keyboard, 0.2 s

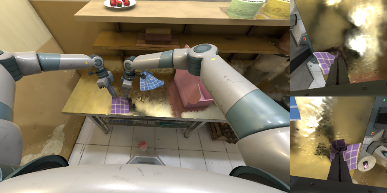R -137 615 427, -25 95 -21, -8 -23 -97, 3. L -215 615 440, 23 94 -24, 8 23 97, 2. Base. Head 3 54. Camera 672, 0 82 58, 100 0 0

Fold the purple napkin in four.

R> d2 f14 w14 k3 x3 L> d1 f13 w14 k3 x2
